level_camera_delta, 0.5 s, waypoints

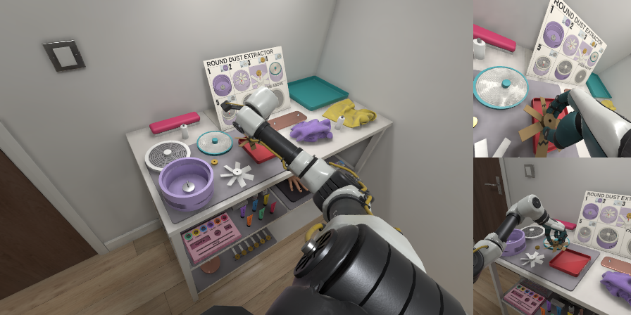R 73 515 652, 0 100 -1, 5 1 100, 23, tips 15 28 124, 24 67 125, 6 66 125, -10 42 56, -22 42 51. Base. Head -47 42. Camera 1425, 3 69 72, 100 -4 0

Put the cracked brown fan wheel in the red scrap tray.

R554543547500519499486t502518495i499489497m500492497r500500501l500500500 B500500500 E501500
